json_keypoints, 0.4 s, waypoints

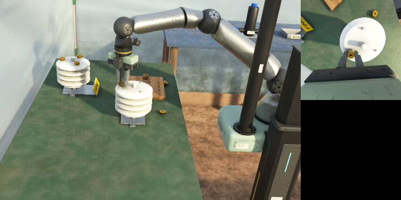R 41 637 165, 0 0 -100, -52 -85 0, 22. Base. Camera -1235 608 774, 88 -6 -47, -3 -100 6
{"arm": {"points": [41.7, 637.7, 285.3, 52.4, 655.5, 165.3, 30.4, 619.5, 165.4]}, "base": [0.0, 0.0, 0.000]}

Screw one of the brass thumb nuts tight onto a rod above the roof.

{"arm": {"points": [41.3, 637.4, 284.2, 49.1, 643.4, 164.1, 32.7, 631.3, 164.2]}, "base": [0.2, -0.1, 0.000]}
